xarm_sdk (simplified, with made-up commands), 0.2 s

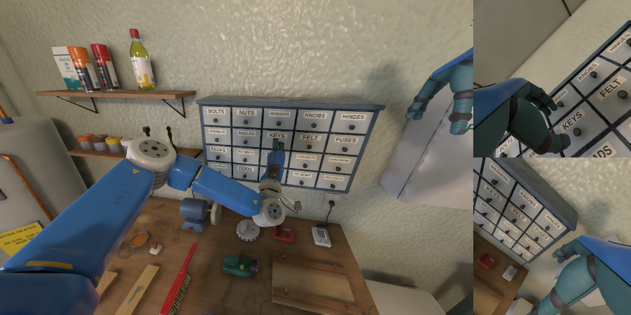R 562 -254 189, 0 0 -100, 100 0 0, 96, tips 15 -12 123, 21 106 124, 4 106 125. L 684 38 23, 99 7 -8, -8 0 -100, 45, tips 15 -17 124, 21 -77 126, 4 -77 125. Camera 143 24 269, 85 26 -45, 29 -96 0
right.set_servo_cartesian([562.4, -254.0, 189.5, -179.9, -0.1, 90.0])
right.set_gripper_position(850)
right.move_thumb(15.0, -12.0, 123.1)
right.move_index(21.2, 105.6, 124.3)
right.move_middle(4.0, 106.3, 125.3)
left.set_servo_cartesian([684.3, 37.8, 23.3, -94.7, 0.3, -85.7])
left.set_gripper_position(400)
left.move_thumb(15.2, -16.9, 124.1)
left.move_index(21.0, -76.9, 125.6)
left.move_middle(4.3, -77.1, 125.0)

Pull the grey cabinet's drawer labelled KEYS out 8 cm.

right.set_servo_cartesian([561.9, -253.6, 190.3, -180.0, 0.0, 90.0])
left.set_servo_cartesian([699.0, 38.2, 22.9, -90.6, 0.3, -85.2])
left.set_gripper_position(399)
left.move_thumb(15.4, -16.7, 124.1)
left.move_index(21.0, -77.0, 124.9)
